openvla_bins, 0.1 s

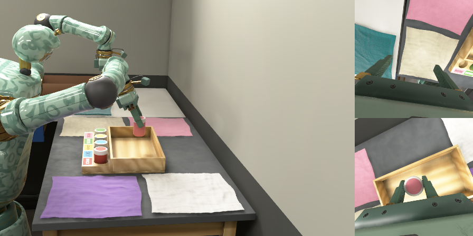R -132 14 1503, 40 88 28, 1 30 -95, 43. L -320 -144 1819, -6 95 29, 19 30 -94, 110. Base. Camera 585, 6 -95 -29

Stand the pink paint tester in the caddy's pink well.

114 125 135 128 126 127 86 128 128 128 128 128 128 255 128 128 128
